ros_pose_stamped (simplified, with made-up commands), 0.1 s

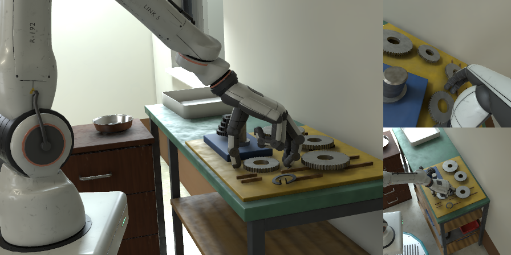R 490 258 30, 1 2 -100, 100 1 1, 95, tips 21 8 177, 34 125 178, 8 124 178, -14 57 94, -30 56 85. Camera 376 -821 399, -4 97 -26, 100 3 -5
pose: {position: {x: 0.4900, y: 0.2582, z: 0.0295}, orientation: {x: -0.704, y: -0.710, z: -0.009, w: 0.004}}
gripper: {position: 0.0948}
thumb: {thumb_x: 0.0213, thumb_y: 0.0083, thumb_z: 0.1769}
index: {index_x: 0.0335, index_y: 0.1248, index_z: 0.1784}
middle: {middle_x: 0.0084, middle_y: 0.1240, middle_z: 0.1777}
ring: {ring_x: -0.0138, ring_y: 0.0571, ring_z: 0.0941}
little: {little_x: -0.0300, little_y: 0.0556, little_z: 0.0845}

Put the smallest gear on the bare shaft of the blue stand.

pose: {position: {x: 0.4892, y: 0.2577, z: 0.0264}, orientation: {x: -0.704, y: -0.710, z: -0.009, w: 0.003}}
gripper: {position: 0.0780}
thumb: {thumb_x: 0.0213, thumb_y: 0.0177, thumb_z: 0.1769}
index: {index_x: 0.0335, index_y: 0.1152, index_z: 0.1784}
middle: {middle_x: 0.0089, middle_y: 0.1135, middle_z: 0.1782}
ring: {ring_x: -0.0138, ring_y: 0.0571, ring_z: 0.0943}
little: {little_x: -0.0294, little_y: 0.0553, little_z: 0.0846}
